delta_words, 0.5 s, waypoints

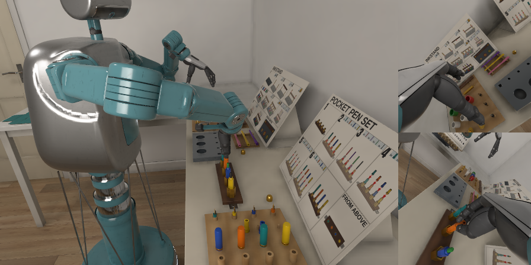R 61 398 739, 0 100 7, 9 -7 99, 4, tips 15 36 124, 24 53 125, 7 56 126. L -14 267 1147, 0 100 0, -100 0 -3, 96, tips 15 12 123, 21 -106 124, 4 -106 125. Base. Camera 492, -3 40 92, 100 7 0

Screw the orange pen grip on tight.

R left 1 away 1 tipaway 1 cw 18 open 16t500493500i500511500m500508500 L right 0 tipaway 0 B500500500
